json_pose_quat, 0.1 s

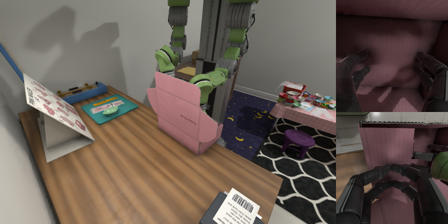R 472 120 888, 8 34 -94, 5 94 34, 0, tips 18 -7 143, 18 5 142, -18 6 142, -18 -6 142. L 474 258 797, 1 0 -100, 2 100 0, 92, tips 18 54 147, 18 -54 146, -18 -54 147, -18 55 146. Base. Camera 964 565 1287, -59 -60 -54, -71 71 -1
{"right": {"position": [0.472, 0.120, 0.888], "rotation": [0.035, 0.030, 0.984, 0.174], "gripper": 0.000, "thumb": [0.018, -0.007, 0.143], "index": [0.018, 0.005, 0.142], "middle": [-0.018, 0.006, 0.142], "ring": [-0.018, -0.006, 0.142]}, "left": {"position": [0.474, 0.258, 0.797], "rotation": [0.003, 0.008, 1.000, -0.001], "gripper": 0.092, "thumb": [0.018, 0.054, 0.147], "index": [0.018, -0.054, 0.146], "middle": [-0.018, -0.054, 0.147], "ring": [-0.018, 0.055, 0.146]}, "base": [0.000, 0.000, 0.000]}

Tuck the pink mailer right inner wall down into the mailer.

{"right": {"position": [0.473, 0.122, 0.884], "rotation": [0.037, 0.027, 0.994, 0.101], "gripper": 0.012, "thumb": [0.018, -0.016, 0.147], "index": [0.018, 0.016, 0.147], "middle": [-0.018, 0.015, 0.147], "ring": [-0.018, -0.015, 0.147]}, "left": {"position": [0.473, 0.257, 0.787], "rotation": [0.000, 0.007, 1.000, 0.000], "gripper": 0.089, "thumb": [0.018, 0.054, 0.146], "index": [0.018, -0.051, 0.148], "middle": [-0.018, -0.056, 0.147], "ring": [-0.018, 0.054, 0.147]}}
